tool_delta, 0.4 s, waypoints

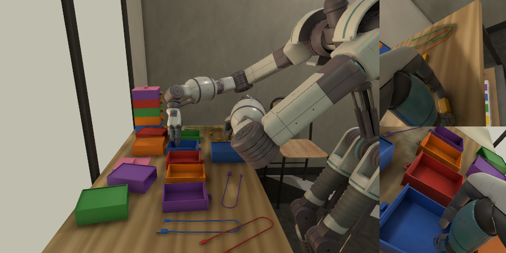R -75 458 1176, 2 100 0, -11 1 -99, 3, tips 21 41 153, 24 75 155, 9 54 93. L 212 487 1269, -12 99 -3, 46 3 -89, 16, tips 21 -32 153, 23 -82 155, 9 -54 93. Base. Camera 509, -1 31 95, 100 3 0

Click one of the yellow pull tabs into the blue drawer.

R498500525500499499499t500500501i500500500m499500500 L499500494500500500484t501489498i501513497m500500499 B500500500
